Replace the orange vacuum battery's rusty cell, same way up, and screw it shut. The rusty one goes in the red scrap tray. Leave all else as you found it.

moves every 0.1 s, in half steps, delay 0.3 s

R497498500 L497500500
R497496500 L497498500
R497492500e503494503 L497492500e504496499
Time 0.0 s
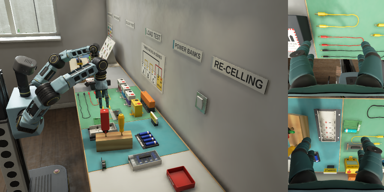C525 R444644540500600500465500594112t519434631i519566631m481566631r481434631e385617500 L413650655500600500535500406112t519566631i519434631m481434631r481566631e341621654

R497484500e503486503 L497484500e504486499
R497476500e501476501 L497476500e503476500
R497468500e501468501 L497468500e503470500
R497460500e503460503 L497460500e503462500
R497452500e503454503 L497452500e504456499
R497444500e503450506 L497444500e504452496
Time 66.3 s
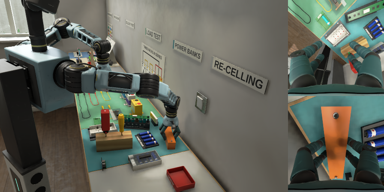C525 R541683513500600501400500492038t519474631i519528631m481527631r481473631e506586459 L448620538498600501591502459062t519539631i519461631m481461631r481539631e386549580

Rt500496500i500504500m500504500r500496500
Rt500491500i500509500m500509500r500491500
Rt500491500m500509500
Rt500494500i500505500m500506500r500494500
Rm500502500
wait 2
R497472500t500502500i500497500m500497500r500503500
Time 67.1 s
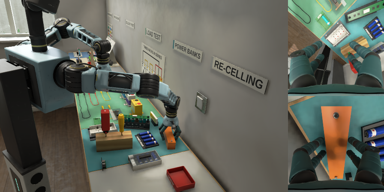C525 R541684513500600501400500492056t519464631i519536631m481536631r481465631e506586459 L448620538498600501591502459062t519539631i519461631m481461631r481539631e386549580

R496446501t500507500i500490499m500490499r500510499
R493420501500496500500t500503500i500496500m500496500r500504500
R484408507500490500500t500508499i500488498m500488498r500512498
R463400525500470500500t500498500i500503500m500503500r500497500
R437402544500448500500
R417424561499426501500
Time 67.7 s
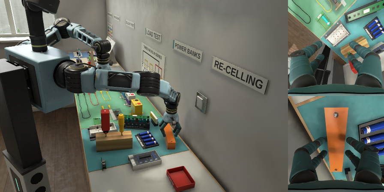C525 R541676513500600501400500491046t519468631i519530631m481531631r481470631e506582456 L448620538498600501591502459062t519539631i519461631m481461631r481539631e386549580

R404450571499416501500
R397472575499410501500
R397482575500410500500
R397486575500410500500
R398488573500412500500e491494568
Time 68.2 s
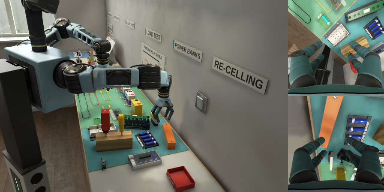C525 R528658523500600501412500452050t519467631i519533631m481533631r481468631e506574454 L448620538498600501591502459062t519539631i519461631m481461631r481539631e386549580

R401490571500414500500e486492572
R409494564500422500500
R430508548501440501500
R453518532500460503500
R476518515
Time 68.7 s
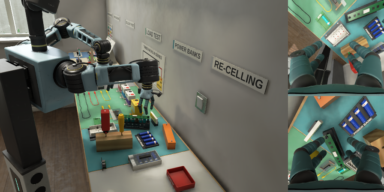C525 R506655540500600500463500407050t519467631i519533631m481533631r481467631e505573468 L448620538498600501591502459062t519539631i519461631m481461631r481539631e386549580

hold
hold
R497500497501500499500
hold
hold
